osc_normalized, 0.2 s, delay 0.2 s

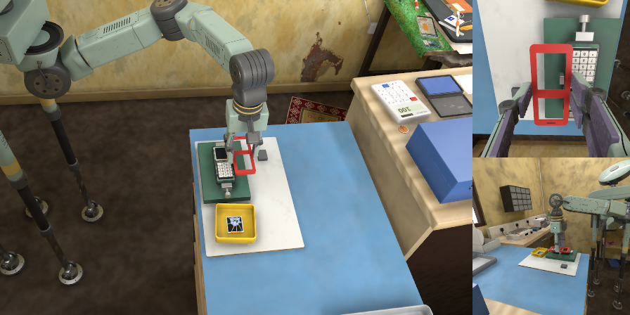R 753 -180 88, 1 0 -100, -97 -23 -1, 48. Camera 738 -823 853, 0 63 -78, 99 9 7

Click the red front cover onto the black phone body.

[-0.044, -0.008, -0.034, 0.000, 0.000, 0.000, 0.39]
